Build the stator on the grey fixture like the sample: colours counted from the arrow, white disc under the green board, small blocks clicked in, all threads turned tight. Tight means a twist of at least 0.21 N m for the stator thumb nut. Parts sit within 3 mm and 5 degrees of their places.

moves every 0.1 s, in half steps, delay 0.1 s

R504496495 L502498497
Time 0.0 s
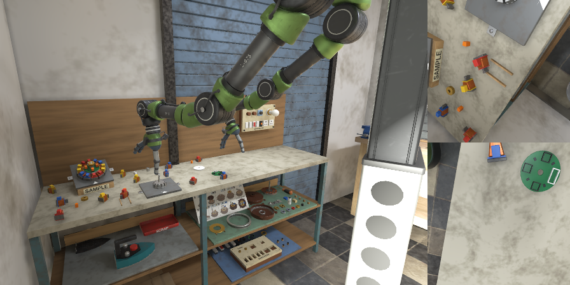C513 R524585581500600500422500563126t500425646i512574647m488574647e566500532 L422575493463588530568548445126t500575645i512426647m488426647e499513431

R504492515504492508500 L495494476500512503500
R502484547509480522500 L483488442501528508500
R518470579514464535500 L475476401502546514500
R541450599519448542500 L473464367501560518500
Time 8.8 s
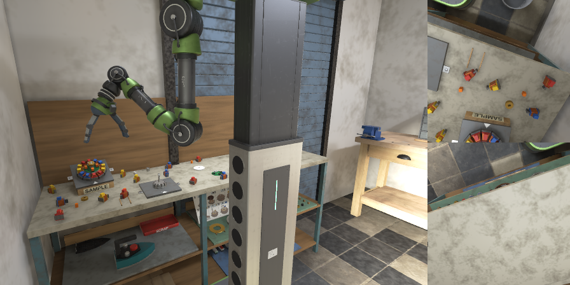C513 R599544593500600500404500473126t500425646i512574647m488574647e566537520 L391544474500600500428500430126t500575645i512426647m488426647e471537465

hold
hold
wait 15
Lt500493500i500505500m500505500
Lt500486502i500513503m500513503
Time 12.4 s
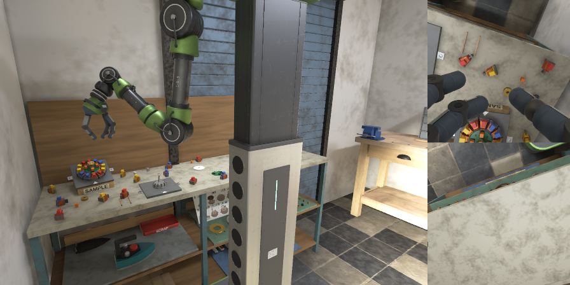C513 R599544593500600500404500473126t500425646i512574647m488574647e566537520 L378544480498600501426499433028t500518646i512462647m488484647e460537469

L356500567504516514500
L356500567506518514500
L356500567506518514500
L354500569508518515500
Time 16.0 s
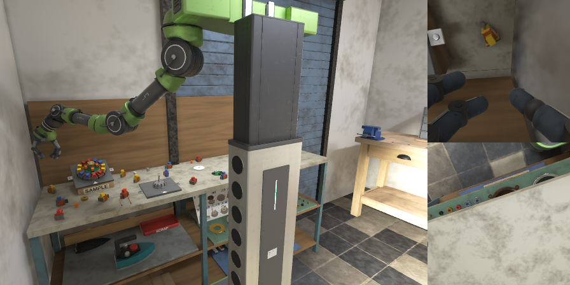C513 R599576593500600500404500473126t500425646i512574647m488574647e566567519 L292578521478596516410486459028t500518646i512462647m488484647e401531490

R502558499e500556500 L502554499e499554502
R502556501e501556502 L502552499e499554502
R502554501e501556504 L502550499e499554502
R502552499e501556504 L502550499e499554502
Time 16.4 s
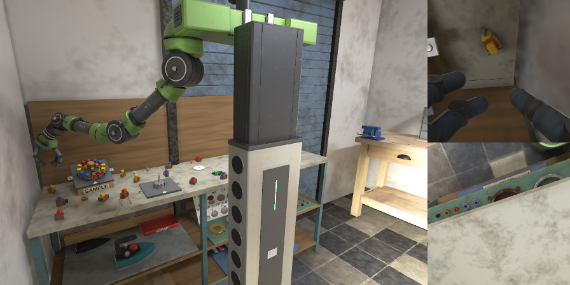C513 R599585593500600500404500473126t500425646i512574647m488574647e566576518 L292587521478596516410486459028t500518646i512462647m488484647e401541490

R502554499e501556502 L502552501e499554502
R502554499e501556502 L502552501e499554502
R502556499e501556502 L502554499e499554502
R502552499e501556504 L502548499e499554502
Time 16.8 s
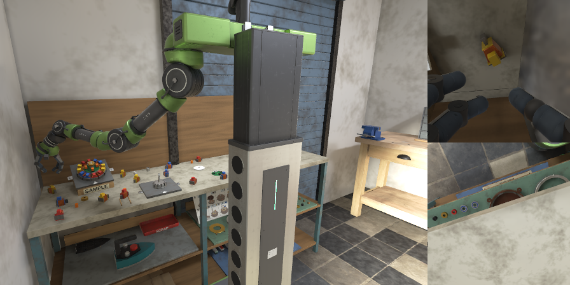C513 R599594593500600500404500473126t500425646i512574647m488574647e566585519 L292596521478596516410486459028t500518646i512462647m488484647e401550490

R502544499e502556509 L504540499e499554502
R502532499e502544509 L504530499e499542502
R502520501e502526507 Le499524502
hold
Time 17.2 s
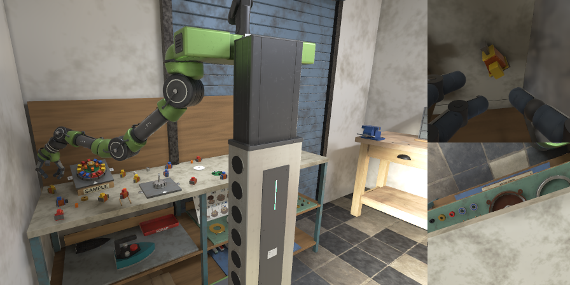C513 R599601593500600500404500473126t500425646i512574647m488574647e566594519 L292603521478596516410486459028t500518646i512462647m488484647e401559490

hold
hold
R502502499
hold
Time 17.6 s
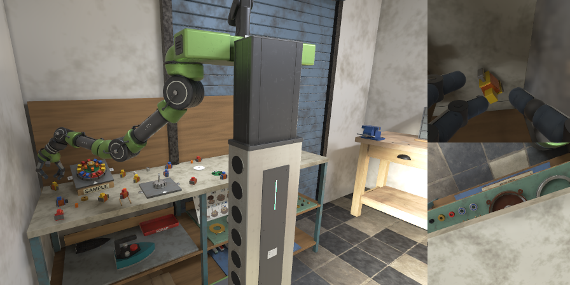C513 R599602593500600500404500473126t500425646i512574647m488574647e566596520 L292604521478596516410486459028t500518646i512462647m488484647e401560490

L502500501
L495510511504504501500
L485522525510510503500
L479538536512514503500
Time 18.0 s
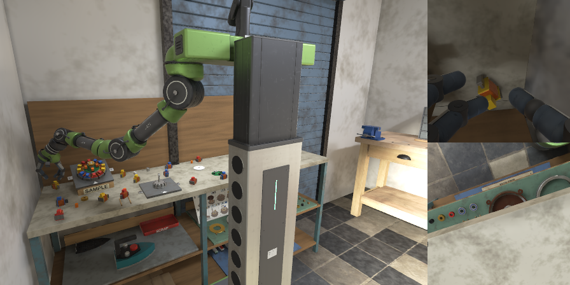C513 R599602593500600500404500473126t500425646i512574647m488574647e566596520 L291605522478596517410486460028t500518646i512462647m488484647e401560490

R502500499 L477548537513516504500
L484554529512512503500
L491554516
L500542506
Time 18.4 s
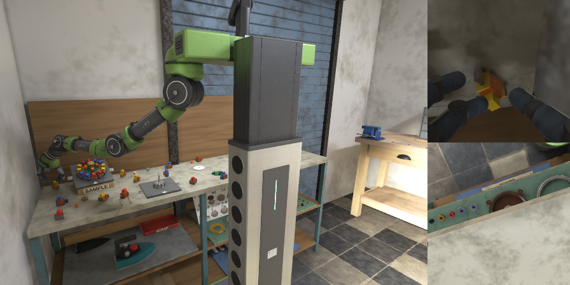C513 R599602593500600500404500473126t500425646i512574647m488574647e566596520 L287613528478594525407487466028t500518646i512462647m488484647e398555491

L502522501
hold
hold
hold
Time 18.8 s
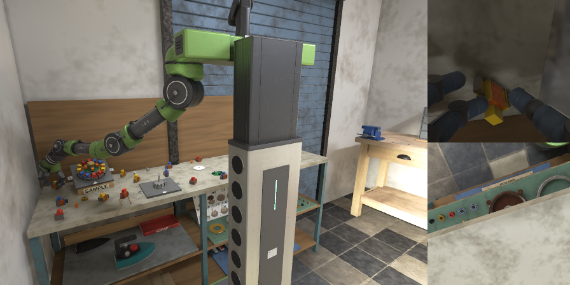C513 R599602593500600500404500473126t500425646i512574647m488574647e566596520 L287617528478594526407487466028t500518646i512462647m488484647e397554491

L501482502503498503500
L502468509507496506500m500499499
L497468524510492509500
L494484536513490512500m500499500
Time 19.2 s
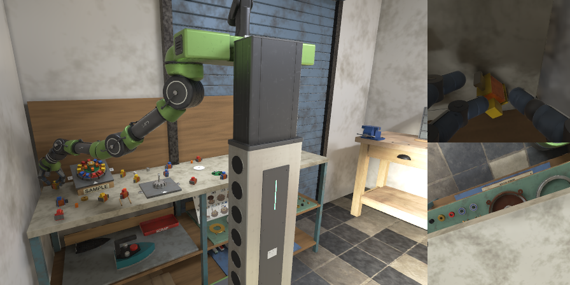C513 R599602593500600500404500473126t500425646i512574647m488574647e566596520 L287614529476593528407486465028t500518646i512462647m488484646e398555491

L495510534511490512500
L498528522m500500501
L501526511
L501514502
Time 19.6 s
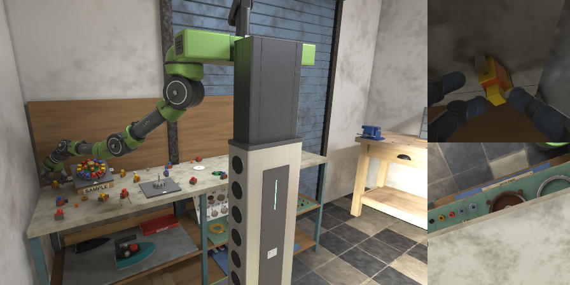C513 R599602593500600500404500473126t500425646i512574647m488574647e566596520 L286616534469590531410483460028t500518646i512462647m488483647e399555493

hold
hold
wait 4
L504496499
hold
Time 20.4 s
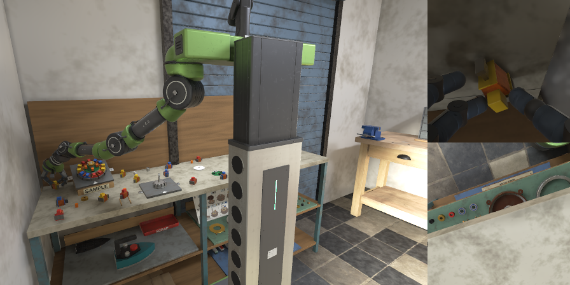C513 R599602593500600500404500473126t500425646i512574647m488574647e566596520 L286617535469590532410483459028t500518646i512462647m488483647e398554493

hold
L502496501
hold
hold
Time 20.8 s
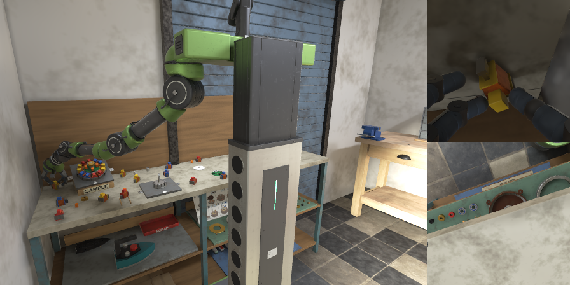C513 R599602593500600500404500473126t500425646i512574647m488574647e566596520 L286617535469590532410483459028t500518646i512462647m488483647e398555493

L502494499
L501492498
hold
hold
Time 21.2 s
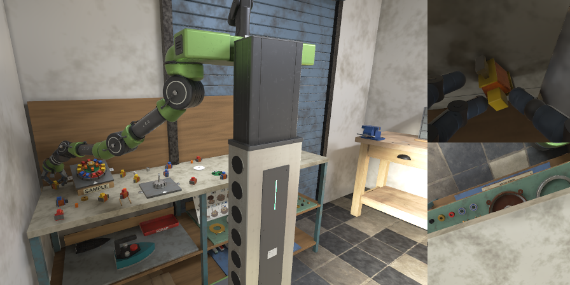C513 R599602593500600500404500473126t500425646i512574647m488574647e566596520 L286617535469590532410483459028t500518646i512462647m488483647e398554493

hold
hold
Lt500495500m500512496
hold
Lt500495500m500512496
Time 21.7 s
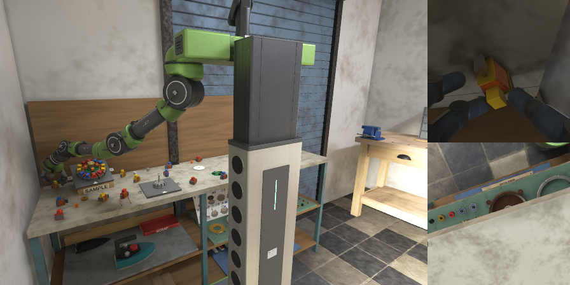C513 R599602593500600500404500473126t500425646i512574647m488574647e566596520 L285617535469590532410483459024t500516646i512462647m488488646e398554493

Lt500496500m500511495
Lt500493499m500511495
Lt500491497
Lt500488496
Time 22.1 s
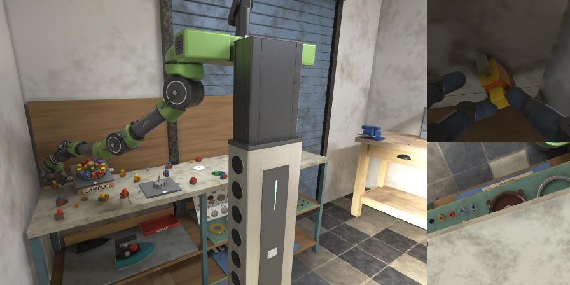C513 R599602593500600500404500473126t500425646i512574647m488574647e566596520 L285617535469590532410483459021t500515647i512462647m488492644e398554493

Lt500487494
Lt500487494
hold
hold
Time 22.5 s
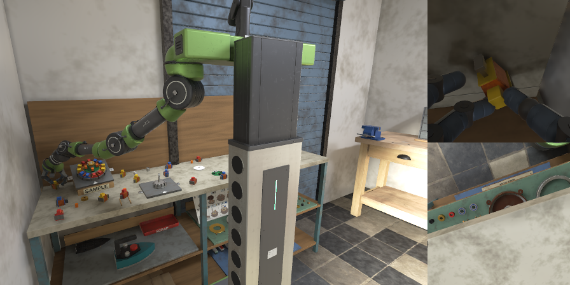C513 R599602593500600500404500473126t500425646i512574647m488574647e566596520 L285617535469590532410483459019t500512645i512462647m488490645e398554493

L502486499
L502476499
L502474499
hold
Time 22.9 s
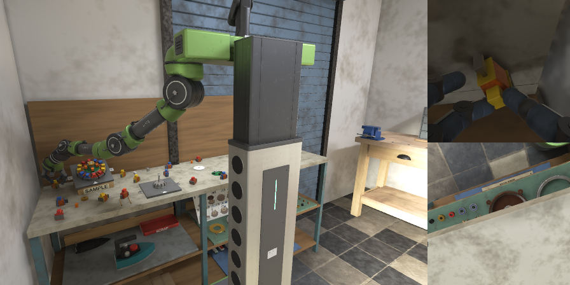C513 R599602593500600500404500473126t500425646i512574647m488574647e566596520 L285615535469590532410483459019t500512645i512462647m488490645e398555493

hold
hold
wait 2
R502494499 L502488499
R502482499e501482502 L502476499e498480501
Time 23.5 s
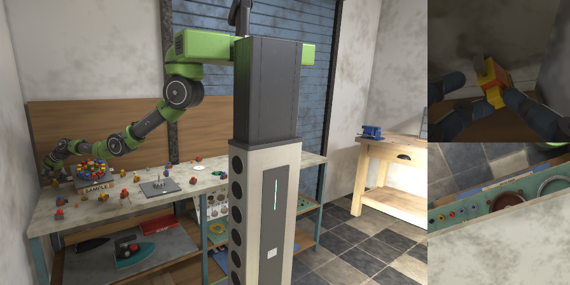C513 R599602593500600500404500473126t500425646i512574647m488574647e566596520 L285614535469590532410483459019t500512645i512462647m488490645e399555493

R502466499e499464502 L504462499e498462501
R504450501e501450502 L504446499e498446501
R504438499e502444507 L504434499e499442502
R502432499e503444511 L502428499e499442502
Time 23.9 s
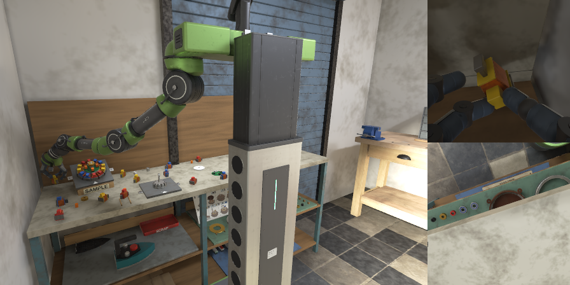C513 R599596593500600500404500473126t500425646i512574647m488574647e566591520 L285608535469590532410483459019t500512645i512462647m488490645e399551493

R502436499e502444509 L502432499e499442502
R502442499e501446504 L502438499e498442501
R502448499e500446500 L502444499e498442501
R502448499e500446500 L502444499e498442501
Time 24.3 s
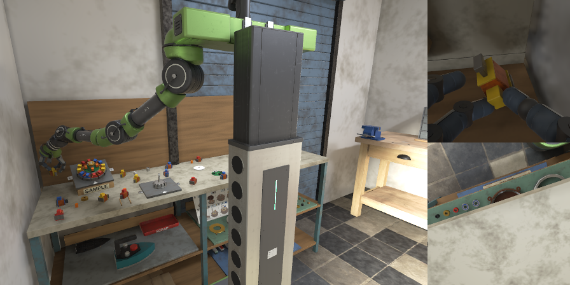C513 R599585593500600500404500473126t500425646i512574647m488574647e567582521 L285597535469590532410483459019t500512645i512462647m488490645e399542493

R502448499e500446500 L504444499e498442501
R502444499e499444502 L504442499e499442502
R502444499e499444502 L504442499e499442502
R502446499e499444502 L504442499e498442501
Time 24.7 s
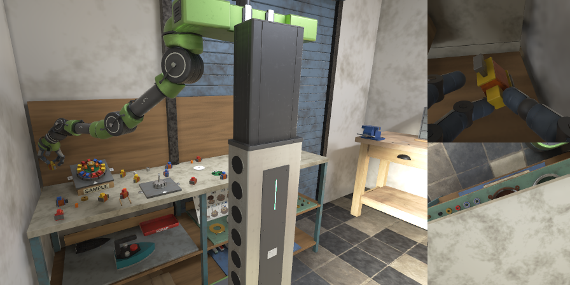C513 R599576593500600500404500473126t500425646i512574647m488574647e567573521 L285588535469590532410483459019t500512645i512462647m488490645e399533493

R502446499e499444502 L502442499e498442501
R502448499e500446500 L502444499e498442501
R502454499e499446496 L502450499e498440501
R502466499e498454493 L502462499e498448501
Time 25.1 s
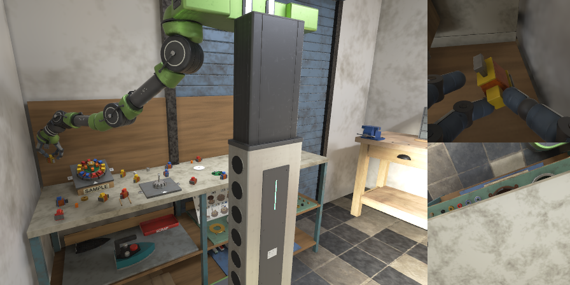C513 R599567593500600500404500473126t500425646i512574647m488574647e567564521 L285579535469590532410483459019t500512645i512462647m488490645e399524493

hold
hold
R504498501
hold
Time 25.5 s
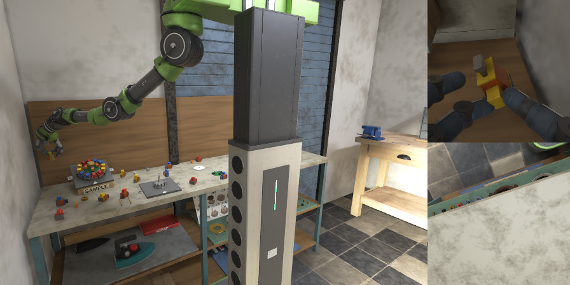C513 R599564593500600500404500473126t500425646i512574647m488574647e566558520 L285576535469590532410483459019t500512645i512462647m488490645e399518493

hold
hold
L539500488495486488500
L574504480491468479500
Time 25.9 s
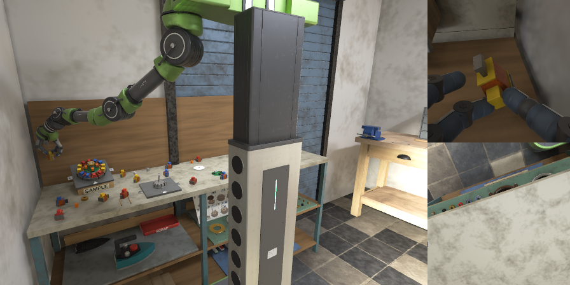C513 R599564593500600500404500473126t500425646i512574647m488574647e566558520 L285576535469590531410483459019t500512645i512462647m488490645e398518493

R502500499 L610510471498442477500
L625512469510418486500
L617514463523402498500
L601514460535392508500
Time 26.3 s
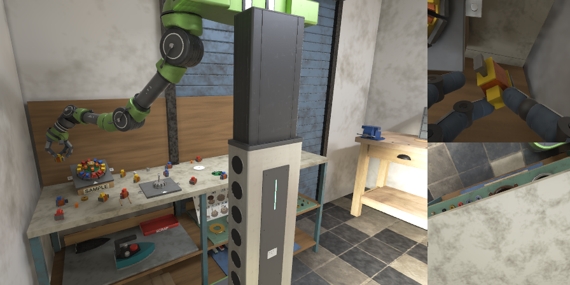C513 R599564593500600500404500473126t500425646i512574647m488574647e566558520 L302579530470593523427493432019t500512645i512462647m488490645e408528493

L584512460542388512500
L576510468549388512500
L575502486554392507500
L576490511561396505500
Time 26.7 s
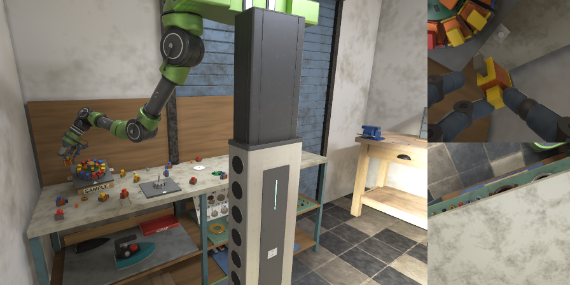C513 R599564593500600500404500473126t500425646i512574647m488574647e566558520 L315580525451585520480512403019t500512645i512462647m488490645e421540491

L579470545570402501500
L581456575579406500500
L589454596583412494500
L600468601583416486500
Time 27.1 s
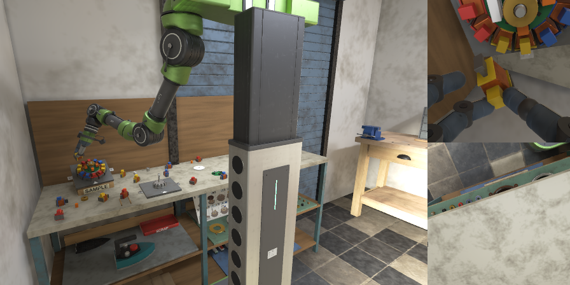C513 R599564593500600500404500473126t500425646i512574647m488574647e566558520 L327576533438575522531549419019t500512645i512462647m488490645e428544491

L617498592578418474500
L629528574571418462500
L638548550564414452500
L640554527556410443500
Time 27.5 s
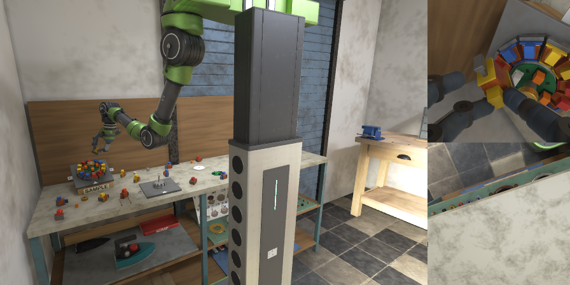C513 R599564593500600500404500473126t500425646i512574647m488574647e566558520 L345576547437574524567568469019t500512645i512462647m488490645e435547491

L641548509545408436500
L639534494537406429500
L642520484528406425500
L644510475521408421500
